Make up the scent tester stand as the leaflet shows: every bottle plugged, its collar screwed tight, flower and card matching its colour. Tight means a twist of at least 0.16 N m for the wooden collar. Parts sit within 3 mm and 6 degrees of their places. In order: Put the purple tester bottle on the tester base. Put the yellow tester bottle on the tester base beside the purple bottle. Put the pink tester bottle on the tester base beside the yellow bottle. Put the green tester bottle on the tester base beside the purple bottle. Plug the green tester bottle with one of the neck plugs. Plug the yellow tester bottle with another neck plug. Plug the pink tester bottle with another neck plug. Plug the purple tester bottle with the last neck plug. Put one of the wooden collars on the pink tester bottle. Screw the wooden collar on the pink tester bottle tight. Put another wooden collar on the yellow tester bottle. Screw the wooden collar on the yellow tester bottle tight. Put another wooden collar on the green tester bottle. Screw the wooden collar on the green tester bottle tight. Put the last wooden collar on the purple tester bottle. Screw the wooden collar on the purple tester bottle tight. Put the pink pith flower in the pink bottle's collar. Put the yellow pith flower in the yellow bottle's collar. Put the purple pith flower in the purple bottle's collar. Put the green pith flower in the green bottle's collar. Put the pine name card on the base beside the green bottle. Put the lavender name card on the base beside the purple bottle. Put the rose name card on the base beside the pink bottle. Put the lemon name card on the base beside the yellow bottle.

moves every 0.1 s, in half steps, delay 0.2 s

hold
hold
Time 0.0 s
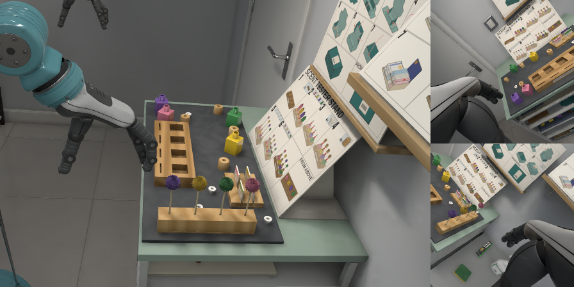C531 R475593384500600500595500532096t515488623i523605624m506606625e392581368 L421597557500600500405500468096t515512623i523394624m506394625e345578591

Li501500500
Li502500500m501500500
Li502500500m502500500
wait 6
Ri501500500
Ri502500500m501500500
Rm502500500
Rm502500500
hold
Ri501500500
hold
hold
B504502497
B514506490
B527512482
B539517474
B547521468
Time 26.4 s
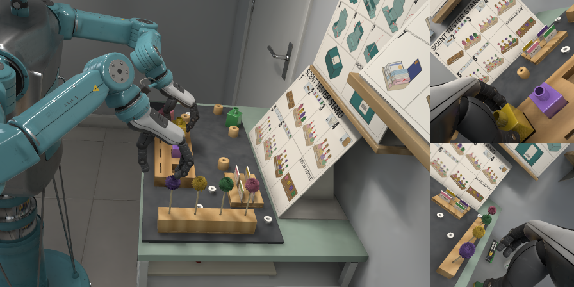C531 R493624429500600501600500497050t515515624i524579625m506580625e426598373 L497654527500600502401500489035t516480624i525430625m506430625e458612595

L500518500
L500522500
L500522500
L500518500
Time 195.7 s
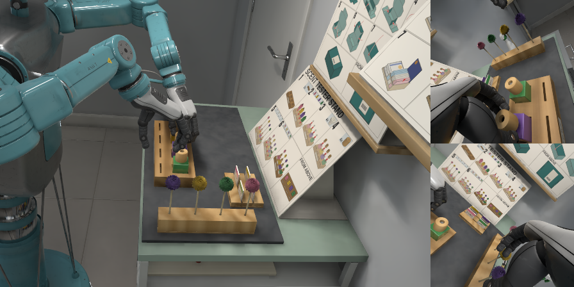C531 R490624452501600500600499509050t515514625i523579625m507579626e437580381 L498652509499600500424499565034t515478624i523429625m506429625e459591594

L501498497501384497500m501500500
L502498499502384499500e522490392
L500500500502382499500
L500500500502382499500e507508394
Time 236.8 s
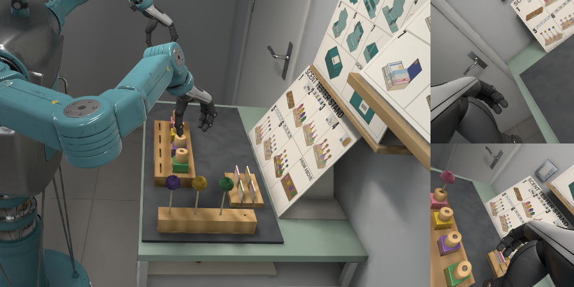C531 R506630482501600500579499562051t515513625i523580626m506580626e462591398 L472624608500600500404500471050t515486624i524421625m506421625e391597641

R521502395501472502500e447508454
R520502399500474500500e456504466
R518500415499480498500e472508479
R514502437498484501500
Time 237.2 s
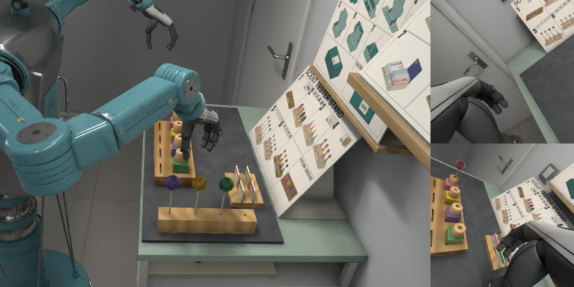C531 R511631459500600500565500576051t515513625i523580626m506580626e450595386 L472624608499600500404500471050t515486624i524421625m506421625e391597641

R509500462498490501500
R502500484
hold
hold
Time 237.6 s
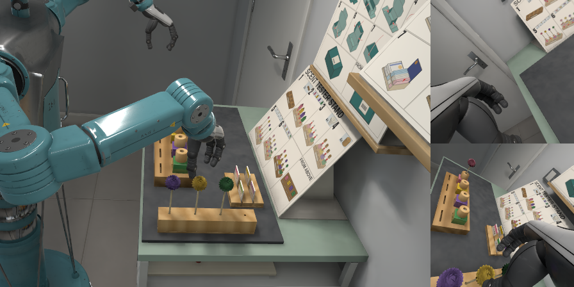C531 R513631444500600500555500584051t515513625i523580626m506580626e445596382 L472624608499600500404500471050t515486624i524421625m506421625e391597641

hold
R499510498t500506500i500495500m500495500
R499522496
R500532496i500495500m500495500
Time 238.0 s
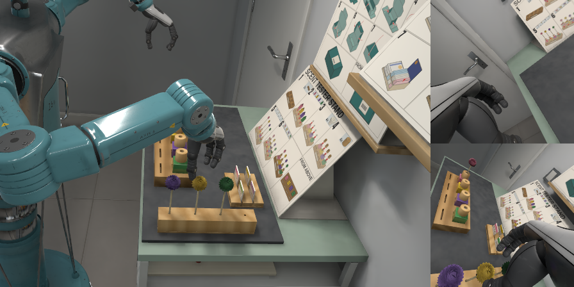C531 R513631444500600500555500584051t515513625i524580626m506580626e445596382 L472624608499600500404500471050t515486624i524421625m506421625e391597641

R501534497t500503499m500498499
R500530500t500506498i500496499m500497499
R500522500t500501500i500499500m500499500
R500512500t500503500i500498500m500498500
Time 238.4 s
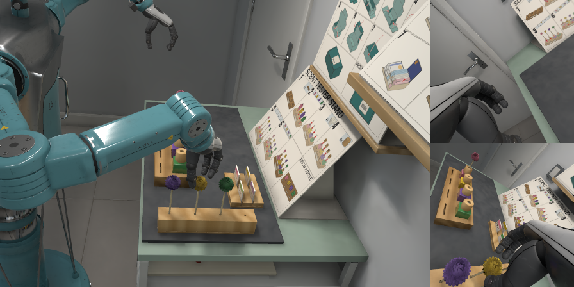C531 R513638443500600500555500584039t516520624i523574626m506574625e444598382 L472624608499600500404499471050t515486624i524421625m506421625e391597641

Rt500499500i501500500m500500501
hold
hold
R500500500
Rt500503501i499498501m499497500
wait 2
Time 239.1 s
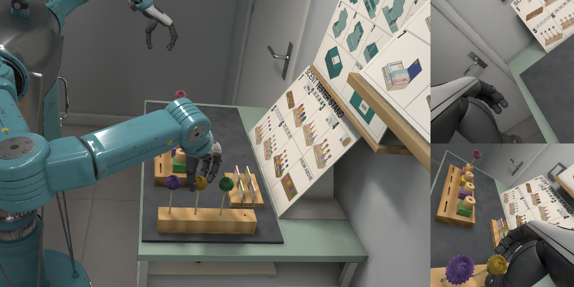C531 R513640443500600500555500584036t516521624i524572625m506573626e444599381 L472624608499600500404500471050t515486624i524421625m506421625e391597641

Rt500503500i498496500m499497500
hold
hold
Rt500503499i499500499m499497499
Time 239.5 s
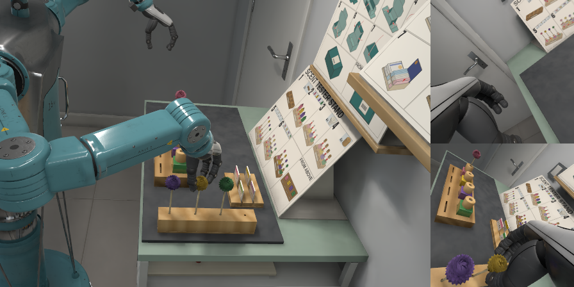C531 R513640443500600500555500584030t516524625i523570626m505570626e444599381 L472624608499600500404500471050t515486624i524421625m506421625e391597641

Ri499501500
Rm499497499
Rt500504500i499499500m500497499
Rt500505500m501497499
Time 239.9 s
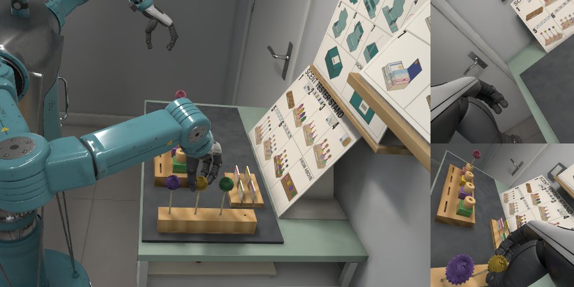C531 R513640443500600500555500584028t516525624i521569626m504568626e444599381 L472624608499600500404500471050t515486624i524421625m506421625e391597641

hold
hold
R500494500
R500488500
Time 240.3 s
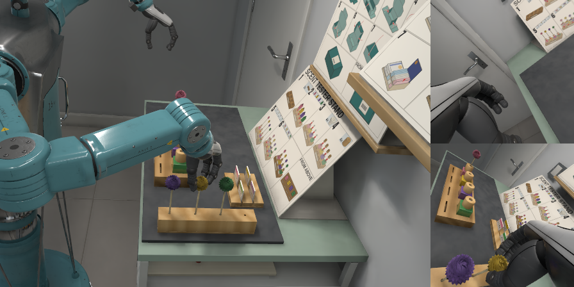C531 R513640443500600500555500584028t516526625i520569626m504568625e444599381 L472624608499600500404500471050t515486624i524421625m506421625e391597641

R500478500
R500470500
R500464500
R501460502
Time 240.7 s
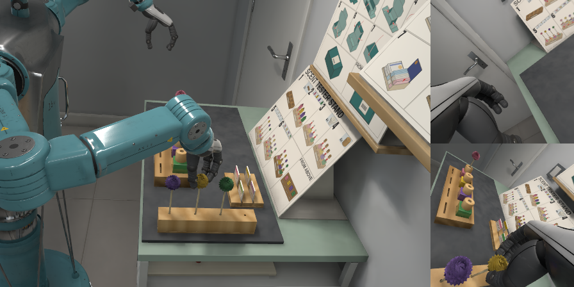C531 R513637443500600500555500584027t516526625i520569626m504568625e444598382 L472624608499600500404500471050t515486624i524421625m506421625e391597641

R499456503
R498452507
R497452525500504500500e516476513
R494454550500508500500
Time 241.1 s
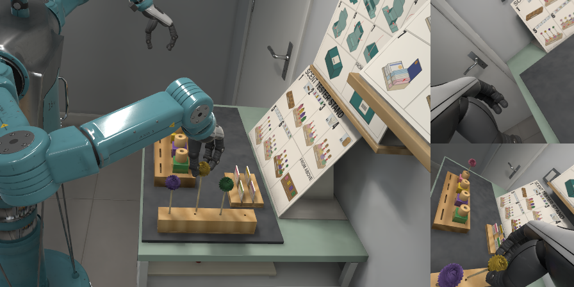C531 R513629443500600500555500584027t516526625i520569626m504568625e445596382 L472624608499600500404500471050t515486624i524421625m506421625e391597641

R490466577500510500500
R486480596500514500500
R486486605500516500500
R486486607500516500500e545468549
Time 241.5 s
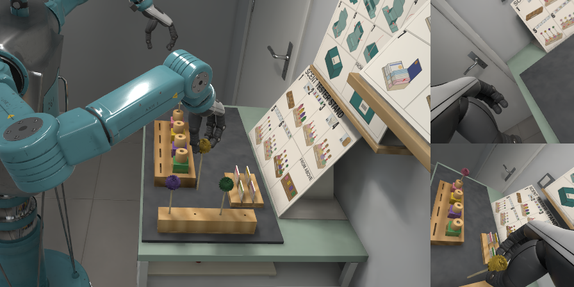C531 R512620453500600500559500581027t516526625i520569626m504568625e450592386 L472624608499600500404499471050t515486624i524421625m506421625e391597641

R486486605500516500500
R486484605502516499500
R486486605502514499500
R486486605500514500500
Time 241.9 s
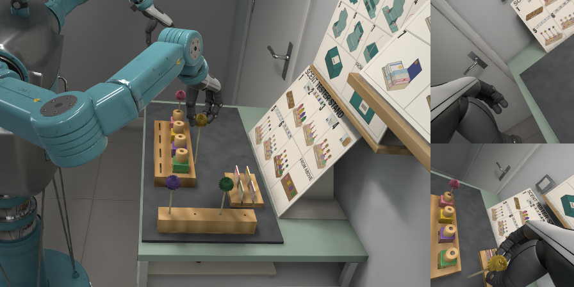C531 R509617476500600499568501573027t516526625i520569626m504568625e460586397 L472624608499600500404500471050t515486624i524421625m506421625e391597641

R486486605500516500500e536462585
R486486607502516499500
R486486605502516499500
R487486602500516500500
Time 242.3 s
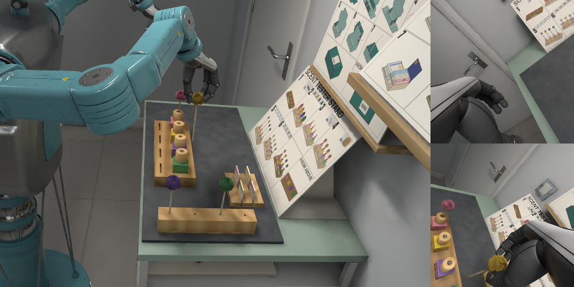C531 R507614499500600499576501565027t516526625i520569626m504568625e469579414 L472624608499600500404499471050t515486624i524421625m506421625e391597641

R487488593499514498500
R488494578501512497500
R492508550e501490551
R496520527502504499500
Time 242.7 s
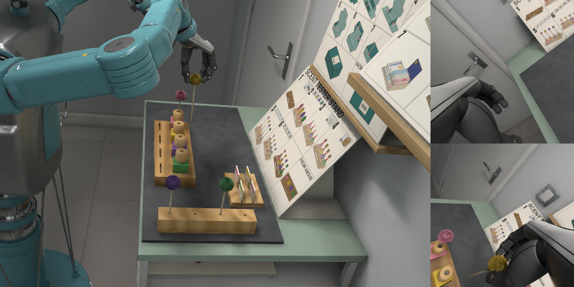C531 R504611520499600499583501556027t516526625i520569626m504568625e474573435 L472624608499600500404499471050t515486624i524421625m506421625e391597641

R500516511
hold
hold
hold
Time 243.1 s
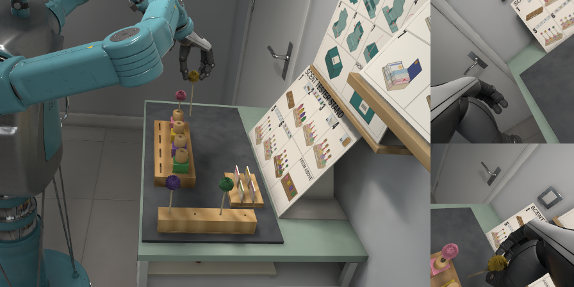C531 R503613528500600500585500552027t516526625i520569626m504568625e474572442 L472624608500600500404500471050t515486624i524421625m506421625e391597641

R486506497497500503500
R473510496495500504500
R469510497495498504500
R473510496495498504500
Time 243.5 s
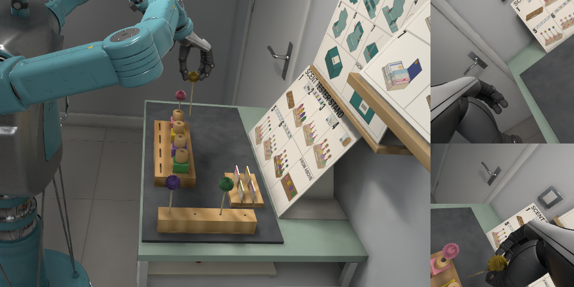C531 R502614528499600499585501552027t516526625i520569626m504568625e474572442 L472624608499600500404500471050t515486624i524421625m506421625e391597641

R482512498
R494512500
R500512500
R500512500
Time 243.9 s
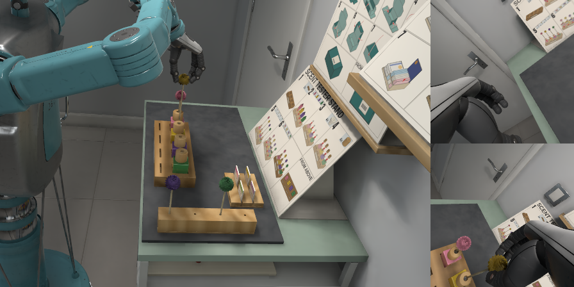C531 R496616527497600496585504553027t516526625i520569626m504568625e474572442 L472624608499600500404500471050t515486624i524421625m506421625e391597641

R500512500
R500510500
hold
hold
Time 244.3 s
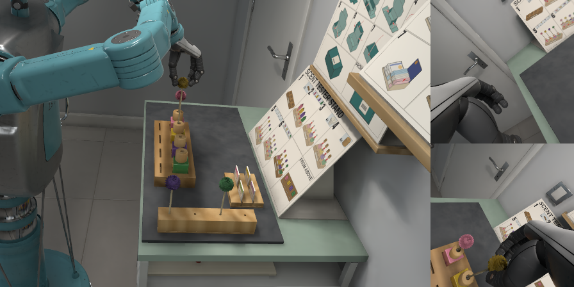C531 R496619527497600496585505553027t516526625i520569626m504568625e475574442 L472624608499600500404500471050t515486624i524421625m506421625e391597641

hold
R500504500
R500510500
R500518500
R500526500
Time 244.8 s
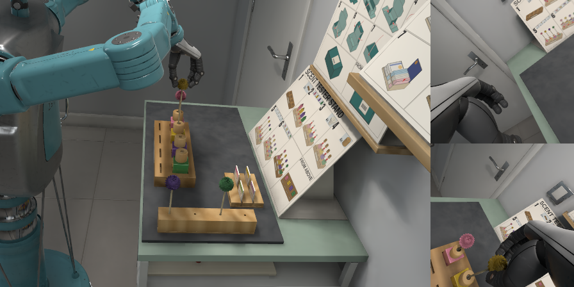C531 R496619527497600496585505553027t516526625i520569626m504568625e475574442 L472624608499600500404500471050t515486624i524421625m506421625e391597641

R500538500
R500546500e505514502
R500548500
R499546498
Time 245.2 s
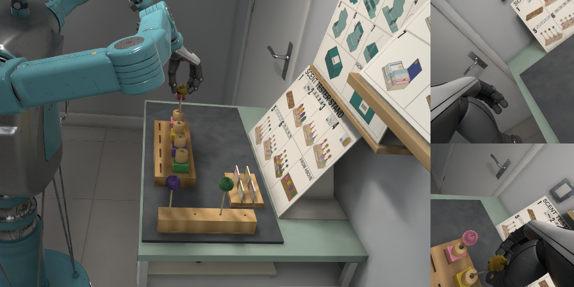C531 R496625527497600496585505553027t516526625i520569626m504568625e476577442 L472624608499600500404500471050t515486624i524421625m506421625e391597641

R501536497
R500526500
R498516501
R500510500
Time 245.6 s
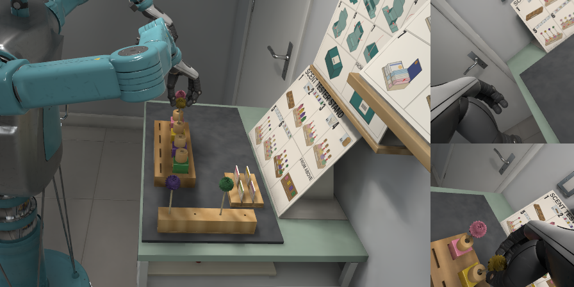C531 R496634527497600496585505553027t516526625i520569626m504568625e477581442 L472624608499600500404499471050t515486624i524421625m506421625e391597641

hold
hold
R500500500
hold
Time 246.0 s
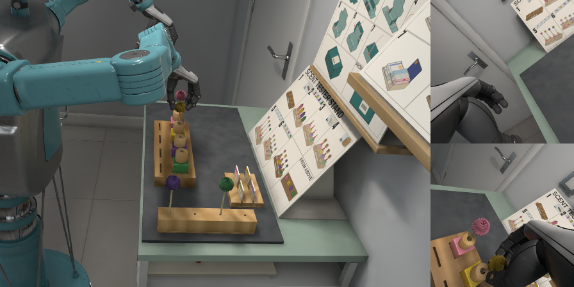C531 R496637527497600496585505553027t516526625i520569626m504568625e477582442 L472624608499600500404500471050t515486624i524421625m506421625e391597641

Rt499500499m500498499
Rt499500500m500499500
Rt500499500i500501500m500501500
Ri500502500m500502500
Rt501499500i500503500m500503500
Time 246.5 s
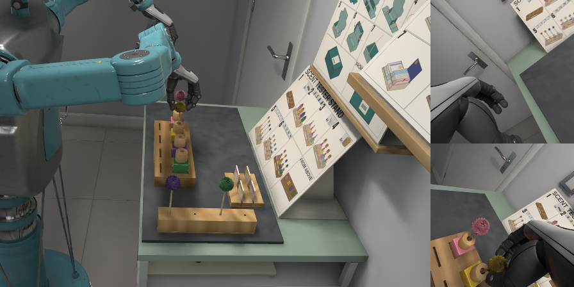C531 R496637527497600496585505553029t515524625i520568626m504568625e477582442 L472624608499600500404500471050t515486624i524421625m506421625e391597641

Rt500498500i500503500m500503500
Rt500494500i500506500m500505500
Rt500490500i501510500m501510500
Ri502507500m502508500
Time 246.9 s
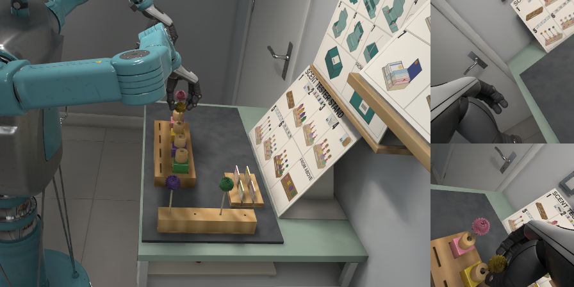C531 R496637527497600496585505553034t516523625i520572626m504571625e477582442 L472624608499600500404500471050t515486624i524421625m506421625e391597641

Rt499495500i503504500
hold
hold
hold
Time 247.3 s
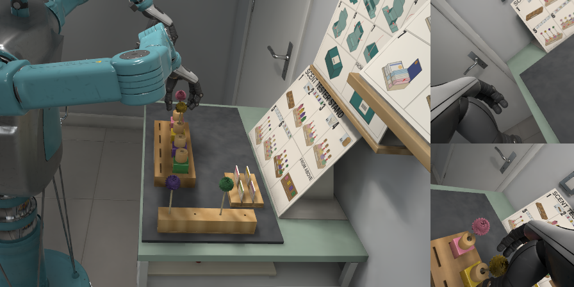C531 R496637527497600496585505553051t515514625i523580626m506580625e477582442 L472624608499600500404500471050t515486624i524421625m506421625e391597641

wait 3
R500498500
R500480500
R500460496500502500500
R501450480500504500500
R502452461500506500500
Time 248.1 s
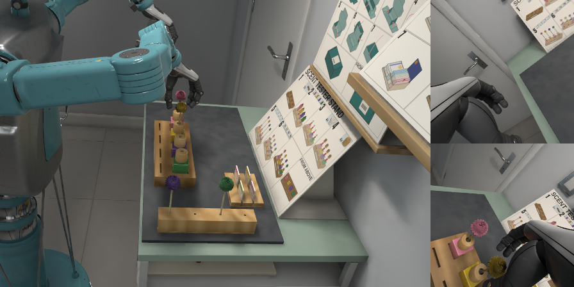C531 R496634527497600496585505553051t515514625i524580626m506580625e477581442 L472624608499600500404499471050t515486624i524421625m506421625e391597641

R501470433500510500500e486480439
R504488408501514497500e482488417
R504500395501514497500
R503502393500514500500
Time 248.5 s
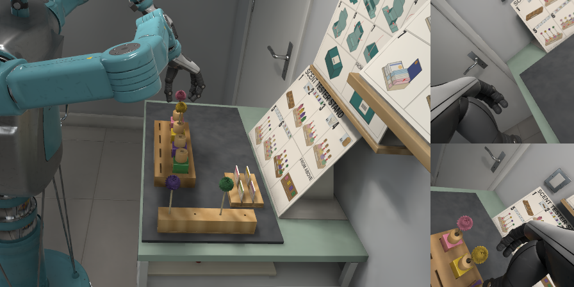C531 R496626516497600497588504548051t515514625i524580626m506580625e475577434 L472624608499600500404499471050t515486624i524421625m506421625e391597641

R505504393500516500500
R505502393500516500500
R504502391500516500500e449510410
R505502393500516500500
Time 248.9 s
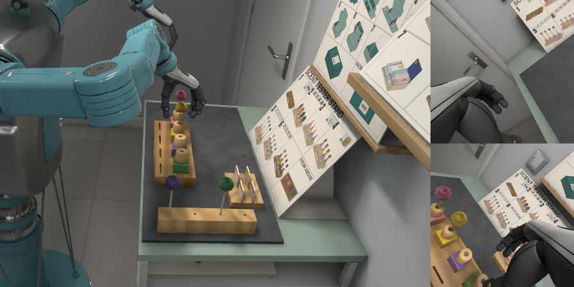C531 R497627493499600498593502538051t515514625i524580626m506580625e469579414 L472624608499600500404499471050t515486624i524421625m506421625e391597641

R505500393500516500500
R505500393500516500500
R505502393499516498500
R503504393499516498500
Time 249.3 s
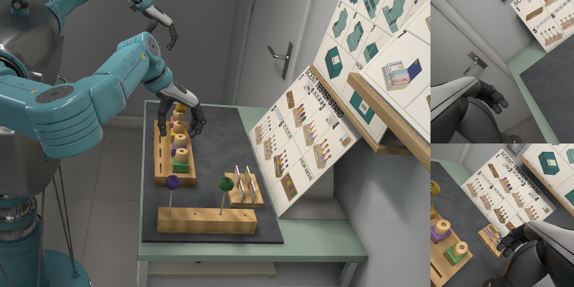C531 R498627470499600499596501526051t515514625i524580626m506580625e457583395 L472624608500600500404500471050t515486624i524421625m506421625e391597641

R502504402500516500500
R504506417500512500500
R504516445500508500500
R502524471
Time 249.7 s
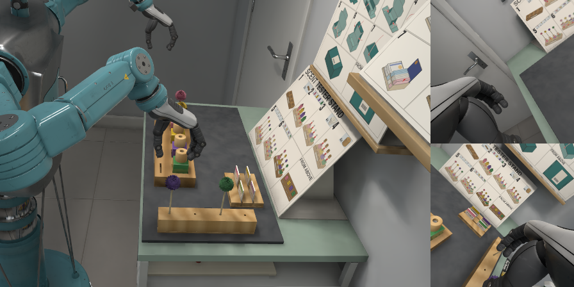C531 R498627448500600500599500515051t515514625i524580626m506580625e441590381 L472624608500600500404500471050t515486624i524421625m506421625e391597641

R500518489500502500500
hold
hold
hold
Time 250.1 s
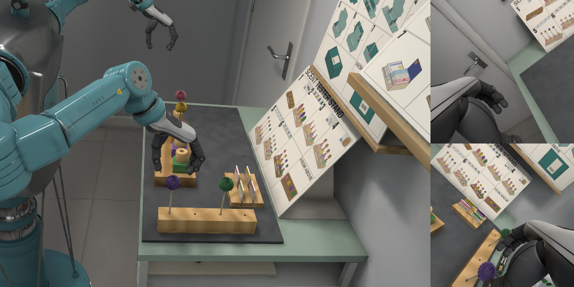C531 R498631442500600500599500512051t515514625i524580626m506580625e435593377 L472624608499600500404499471050t515486624i524421625m506421625e391597641

R500510500t500506500i500494500m501495500
R501522497
R500532496t500506499i500494499m500495500
R501534497m500499500
R499530498t500507498i500496499m500497499
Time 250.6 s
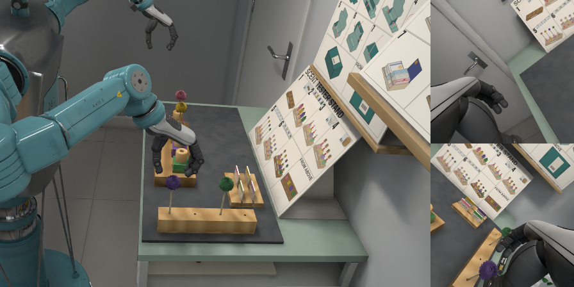C531 R498633442500600500599500512044t515517625i524576626m507576625e435594377 L472624608499600500404500471050t515486624i524421625m506421625e391597641

R500522500t500501500i500499500m500499500
R500512500t500503500i500498500m500497500
R500504500t500498500i500501500m500499500
Rt500499500
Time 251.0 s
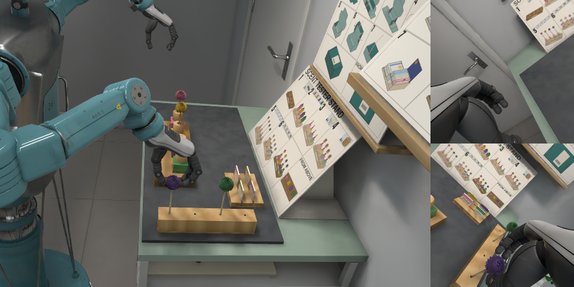C531 R498639441500600500599500512034t515523624i524572625m507573625e434596377 L472624608499600500404500471050t515486624i524421625m506421625e391597641

hold
R500500500t501503500i499498500m499498500
Ri499498500
Ri499498500
Rt500502500i499498500m499498500
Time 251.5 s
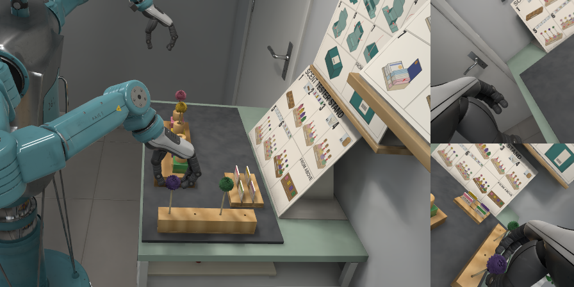C531 R498640441500600500599500512033t515523624i523571625m506571625e434596376 L472624608499600500404500471050t515486624i524421625m506421625e391597641

Ri499498500
Rt500502500i499498500m499498500
Ri499498500m499498500
Ri499498500
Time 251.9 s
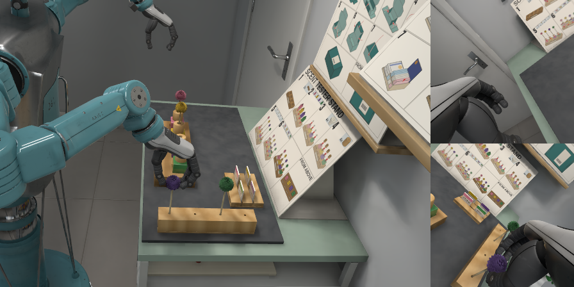C531 R498640441500600500599500512030t516525624i522570625m505569625e434596376 L472624608499600500404500471050t515486624i524421625m506421625e391597641

Rt500502501i499498500
Rt499501501m500498500
Rt499502500
Rt500504499
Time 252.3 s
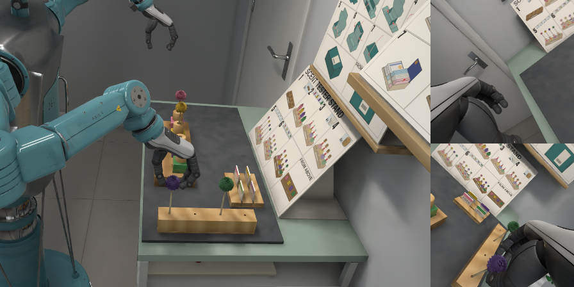C531 R498640441500600500599500512029t515525625i521569625m504568625e434596376 L472624608499600500404500471050t515486624i524421625m506421625e391597641

hold
R500500500
R500494500
R500488500
